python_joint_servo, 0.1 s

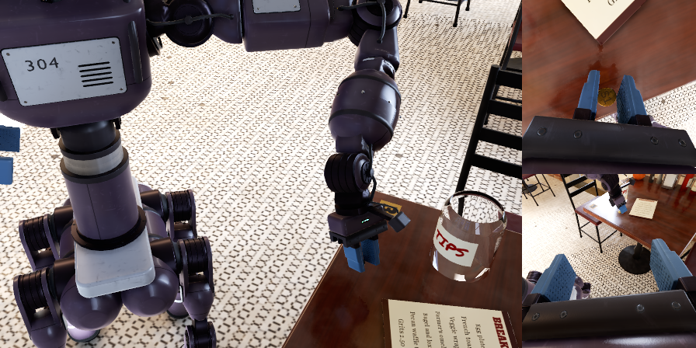R joints 38 34 -1 139 -86 73 -25, 453 -87 363, 3 97 -26, 99 0 12, 94. L joints 35 91 -50 114 51 -47 -114, 546 468 72, 40 9 -91, 22 -98 0, 25. Torso joints 188. Camera 1154 76 782, -77 24 -59, 30 95 0
right.servo_j([0.657, 0.590, -0.025, 2.418, -1.493, 1.272, -0.440])
right.gripper.move(0.094)
left.servo_j([0.607, 1.585, -0.874, 1.995, 0.888, -0.826, -1.997])
left.gripper.move(0.025)
torso.move(0.188)

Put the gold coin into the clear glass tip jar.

right.servo_j([0.656, 0.589, -0.026, 2.417, -1.494, 1.272, -0.441])
left.servo_j([0.622, 1.692, -0.839, 2.016, 1.005, -0.841, -1.971])
left.gripper.move(0.020)
